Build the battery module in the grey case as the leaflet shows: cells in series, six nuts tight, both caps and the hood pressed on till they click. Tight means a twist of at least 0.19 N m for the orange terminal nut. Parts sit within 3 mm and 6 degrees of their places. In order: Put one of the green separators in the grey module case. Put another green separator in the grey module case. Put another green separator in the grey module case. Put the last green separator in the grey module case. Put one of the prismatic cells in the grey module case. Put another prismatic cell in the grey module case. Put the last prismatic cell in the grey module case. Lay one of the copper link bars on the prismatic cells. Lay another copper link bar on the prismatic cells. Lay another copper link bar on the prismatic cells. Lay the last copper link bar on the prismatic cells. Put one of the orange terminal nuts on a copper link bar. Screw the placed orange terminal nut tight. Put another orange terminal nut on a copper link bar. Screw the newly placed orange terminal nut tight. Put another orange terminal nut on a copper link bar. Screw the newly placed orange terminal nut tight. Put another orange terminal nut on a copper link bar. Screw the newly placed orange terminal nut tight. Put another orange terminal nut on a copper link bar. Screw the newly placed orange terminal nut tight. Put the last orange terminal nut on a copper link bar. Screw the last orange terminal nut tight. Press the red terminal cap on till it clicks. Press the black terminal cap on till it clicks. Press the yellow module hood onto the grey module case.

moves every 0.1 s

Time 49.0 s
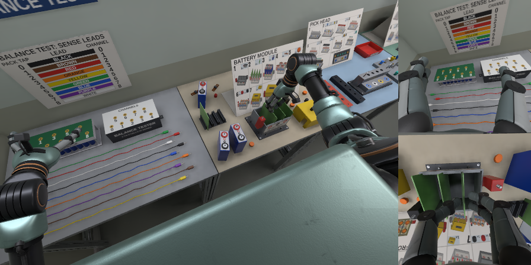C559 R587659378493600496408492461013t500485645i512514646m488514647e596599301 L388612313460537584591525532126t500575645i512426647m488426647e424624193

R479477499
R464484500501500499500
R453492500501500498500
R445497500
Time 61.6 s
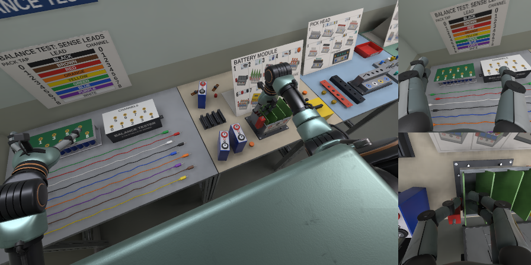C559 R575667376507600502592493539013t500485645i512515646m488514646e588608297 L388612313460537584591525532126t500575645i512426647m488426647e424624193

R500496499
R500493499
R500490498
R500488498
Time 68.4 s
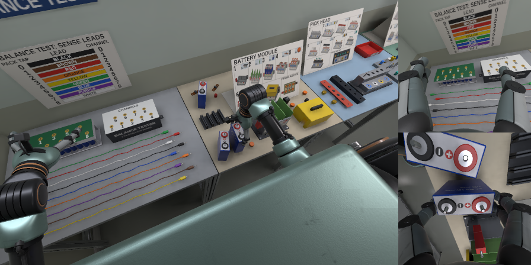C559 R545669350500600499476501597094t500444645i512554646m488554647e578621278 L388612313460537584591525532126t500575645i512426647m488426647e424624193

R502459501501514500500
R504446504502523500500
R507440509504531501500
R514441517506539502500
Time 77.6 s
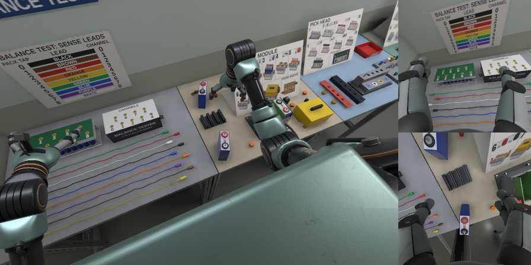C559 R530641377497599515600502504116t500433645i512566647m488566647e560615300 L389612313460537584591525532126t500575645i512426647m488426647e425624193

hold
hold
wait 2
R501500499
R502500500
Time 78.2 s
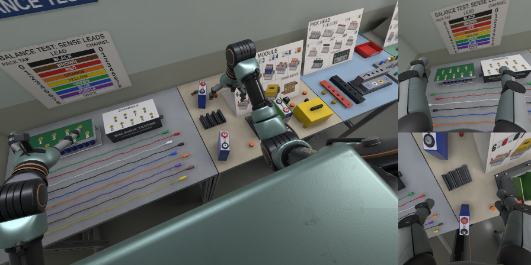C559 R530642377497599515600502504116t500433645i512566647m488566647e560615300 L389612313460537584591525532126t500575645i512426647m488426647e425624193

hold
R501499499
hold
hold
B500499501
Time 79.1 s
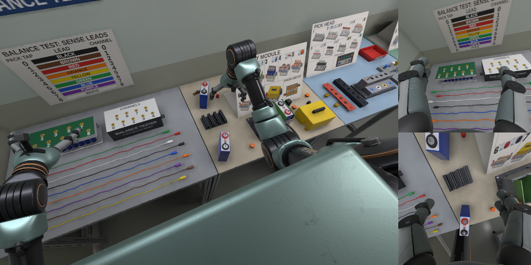C559 R531642377498599515600502504116t500433645i512566647m488566647e562615300 L389612313461537584591525532126t500575645i512426647m488426647e427624193

B489461538
R505500500 B488454545
B486448551
B485441558
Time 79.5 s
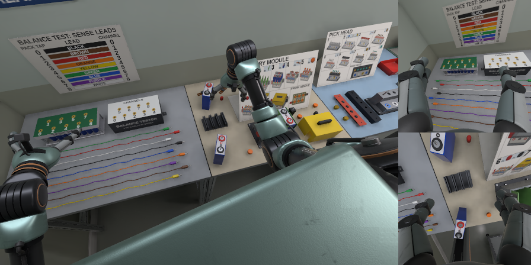C559 R530642377497599516600502504116t500433645i512566647m488566647e560615301 L389612313460537584591525532126t500575645i512426647m488426647e425624194

B484437562
B483432566
B483430568
B483429569
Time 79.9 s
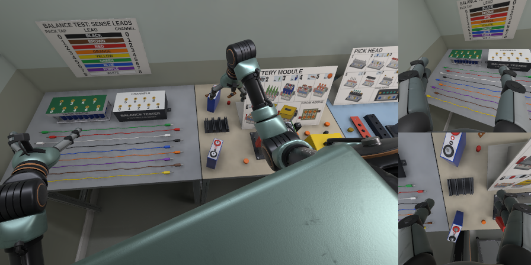C559 R530642378497599515600502504116t500433645i512566647m488566647e560615301 L389612314461537584591525532126t500575645i512426647m488426647e425624194

B483428571
B483432568
B483433566
B484437562
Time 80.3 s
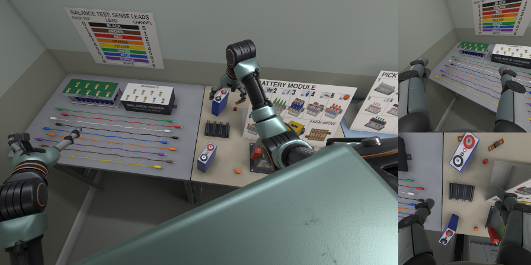C559 R530642378497599515600502504116t500433645i512566647m488566647e559615301 L388612314460537584591525532126t500575645i512426647m488426647e424624194

B485440558
B486446553
B487451548
B489460540
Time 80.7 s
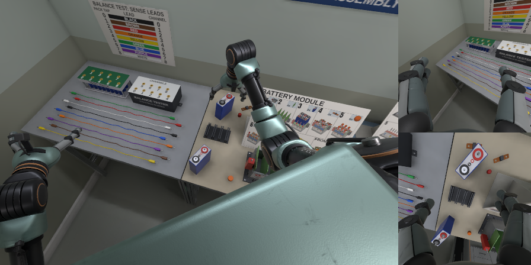C559 R530642378497599515600503504116t500433645i512566647m488566647e559615301 L388612314460537584591525532126t500575645i512426647m488426647e424624194

B491467533
B493475526
B495484516
B497493507
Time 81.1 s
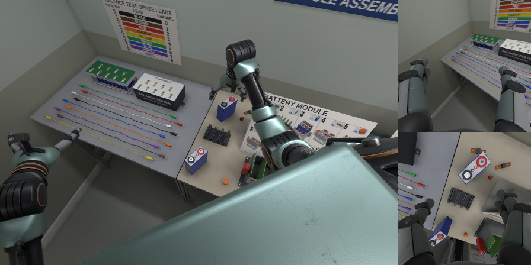C559 R530642377497599515600503504116t500433645i512566647m488566647e558615300 L388612313460537584591525532126t500575645i512426647m488426647e423624193

hold
hold
hold
hold
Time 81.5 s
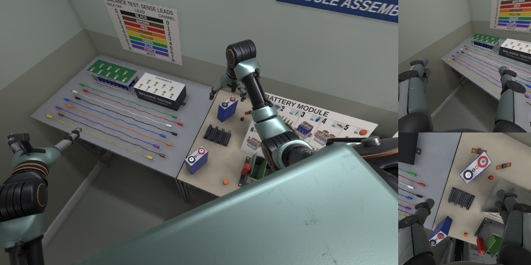C559 R530642377497599515600502504116t500433645i512566647m488566647e560615301 L389612313460537584591525532126t500575645i512426647m488426647e425624193

hold
R505505505499493499500
R507512513497485498500
R508519521495477496500
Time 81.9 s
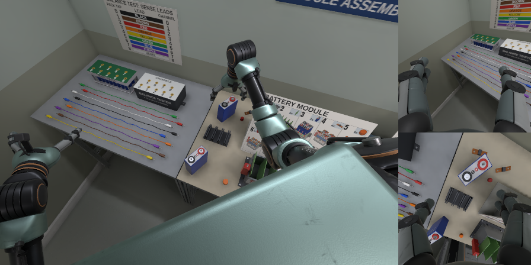C559 R532645380497599513599501514116t500433645i512566647m488566647e560614303 L388612313460537584591525532126t500575645i512426647m488426647e424624193

R510523527494472496500
R511525528494470496500
R512524526495471497500
R509518519496477498500
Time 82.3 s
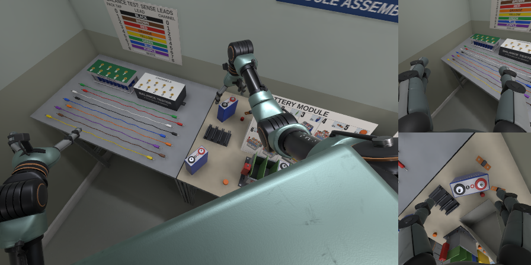C559 R536655391499600503585499553116t500433645i512566647m488566647e556606312 L389612313460537584591525532126t500575645i512426647m488426647e425624193

R506511512497484499500
R503505506499491500500
hold
hold
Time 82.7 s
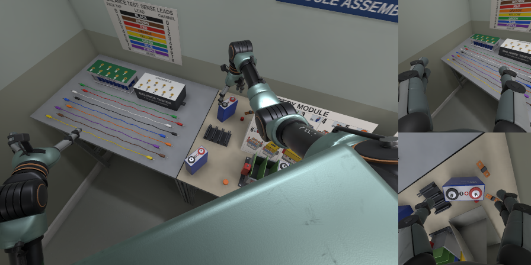C559 R538658395499600500576501565116t500433645i512566647m488566647e554602316 L389612313460537584591525532126t500575645i512426647m488426647e425624193

hold
R500505499
R500512499
R500517499
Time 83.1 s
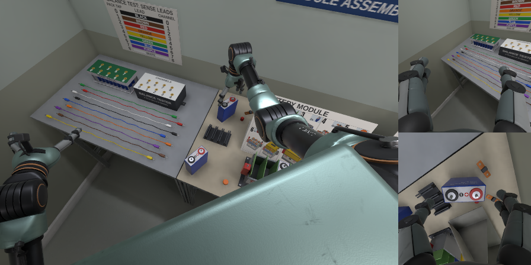C559 R538661395500600500576500565116t500433645i512566647m488566647e554602316 L389612313460537584591525532126t500575645i512426647m488426647e425624193

R500520499
R500520498
R500518498t500505500i500496500m500497500
R500513499t500506500i500495500m500496500
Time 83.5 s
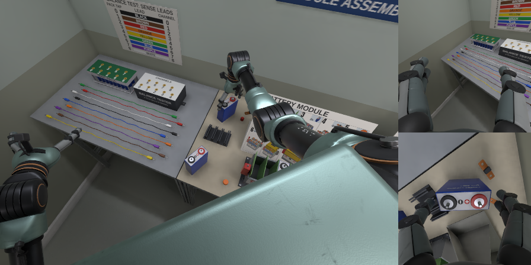C559 R538670395500600500576500565115t500434645i512566647m488566647e552602317 L389612313460537584591525532126t500575645i512426647m488426647e425624193

R500509499i500495500m500496500
Ri500495500m500496500
Ri500495500m500496500
R500499499t500501500i500495500m500496500
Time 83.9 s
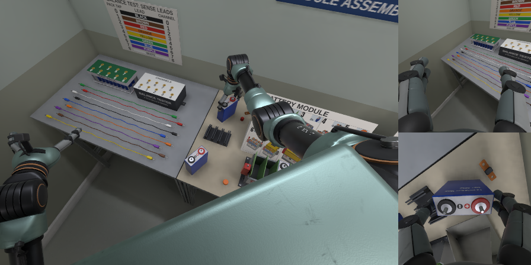C559 R538672395500600500576500565104t500439645i512559647m488560647e552601317 L389612313460537584591525532126t500575645i512426647m488426647e425624193

Rt500503500i500495500m500496500
Rt500503500i500495500m500496500
Rt500500501i500495500m500496500
Rt500498500i500500501m500496500
Ri500501500m500496500
Rm500496500
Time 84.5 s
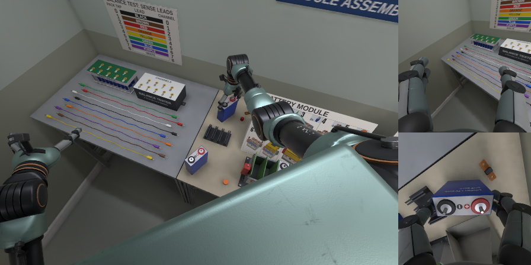C559 R538672395500600500576500565097t500440645i512554647m488554647e551601317 L389612313460537584591525532126t500575645i512426647m488426647e425624193

Rt500515501i500489500m500491500
Rt500530500i500478500m500480500
Rt500541496i500470498m500470498
hold
Rt500540495i500468497m500468497
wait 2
R500493499
R500487499500499500500
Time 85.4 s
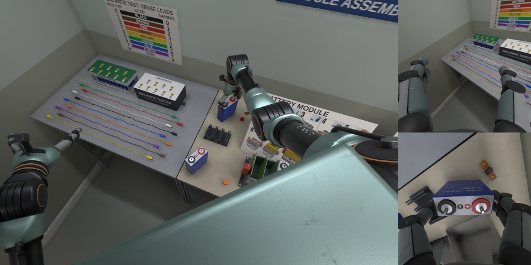C559 R538672394500600500576500565094t500443645i512554647m488554647e552601317 L389612313460537584591525532126t500575645i512426647m488426647e425624193

R500477499500494500500
R500468499501488500500
R500458498501482500500
R500454498500479500500
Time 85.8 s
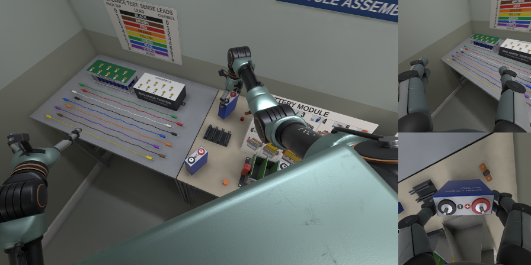C559 R537662394500600500565500576094t500443645i512554647m488554647e554602315 L389612313460537584591525532126t500575645i512426647m488426647e424624192

R500456498500480500500
R500462499500482500500
R500470499500485500500
R500477499500489500500
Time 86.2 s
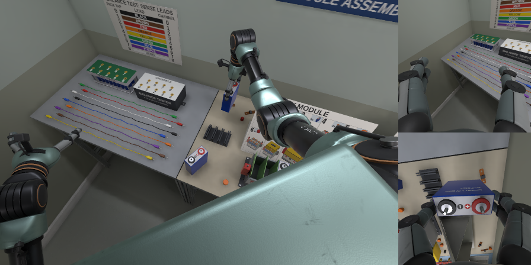C559 R538647395500600500543500590094t500443645i512554647m488554647e555601317 L389612313460537584591525532126t500575645i512426647m488426647e425624192

R500486498
R500492498
hold
hold
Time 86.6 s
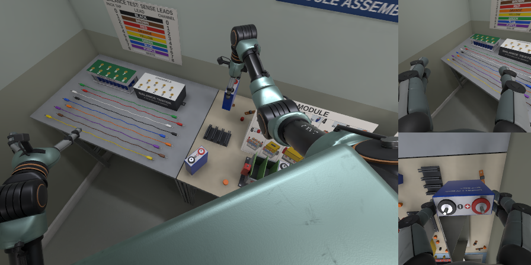C559 R538645394500600500539500592094t500443645i512554647m488554647e555600317 L389612313460537584591525532126t500575645i512426647m488426647e425624192

hold
hold
R499495497
R498495497
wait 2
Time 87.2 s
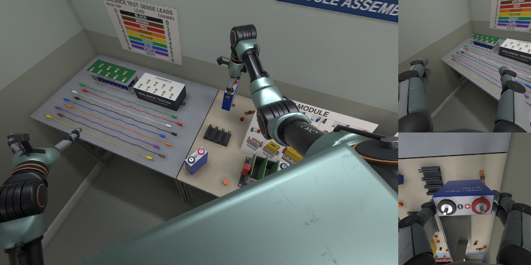C559 R537645394500600500539500592094t500443645i512554647m488554647e555600317 L389612313460537584591525532126t500575645i512426647m488426647e425624192

R500495498
hold
B497502500
B490506500
B478512500
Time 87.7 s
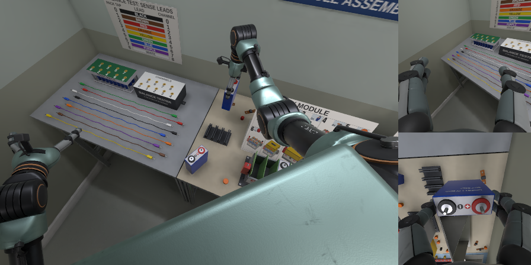C559 R537645393500600500539500592094t500443645i512554647m488554647e555600316 L389612312460537584591526532126t500575645i512426647m488426647e424624191

B466518500
B457524500
B449529500
B445531500
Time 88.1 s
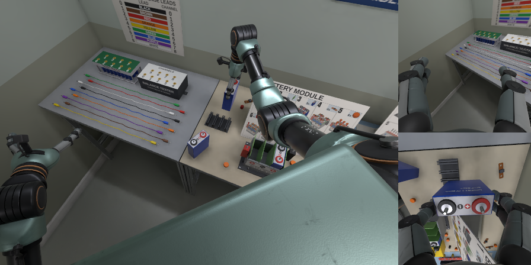C559 R537644393500600500539500592094t500443645i512554647m488554647e556601320 L389611312460537584591525532126t500575645i512426647m488426647e424624194

B442532500
B443531500
B448529501
B453526501
